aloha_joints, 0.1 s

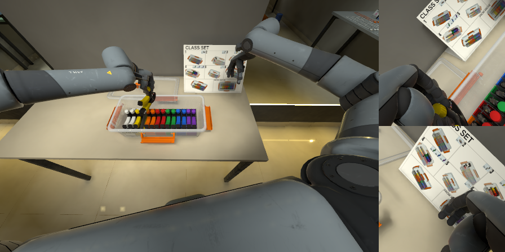R joints 56 75 -53 92 80 -70 32, 634 -357 250, -27 5 -96, 96 0 -27, 74, tips 17 1 124, 28 92 125, 6 92 125, -13 40 66. L joints 87 57 -94 102 66 -44 49, 651 78 228, -1 5 -100, -89 46 3, 15, tips 17 -29 123, 25 -60 125, 6 -60 125, -13 -42 57. Torso joints 676. Base. Camera 120 -15 659, 55 -11 -83, -20 -98 0
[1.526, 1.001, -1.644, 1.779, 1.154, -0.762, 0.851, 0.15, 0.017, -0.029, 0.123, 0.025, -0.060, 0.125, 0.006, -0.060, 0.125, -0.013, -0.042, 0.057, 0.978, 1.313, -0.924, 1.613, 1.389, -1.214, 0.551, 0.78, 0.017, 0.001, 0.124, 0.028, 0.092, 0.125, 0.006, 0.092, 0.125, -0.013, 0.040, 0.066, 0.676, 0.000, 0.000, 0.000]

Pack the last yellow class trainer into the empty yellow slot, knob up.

[1.524, 0.976, -1.631, 1.644, 1.261, -0.840, 0.869, 0.00, 0.021, -0.060, 0.110, 0.023, -0.042, 0.118, 0.006, -0.043, 0.116, -0.013, -0.042, 0.057, 0.835, 1.496, -0.874, 1.811, 1.339, -1.009, 0.570, 0.78, 0.017, 0.001, 0.124, 0.028, 0.092, 0.125, 0.006, 0.093, 0.125, -0.013, 0.041, 0.065, 0.676, 0.000, 0.000, 0.000]
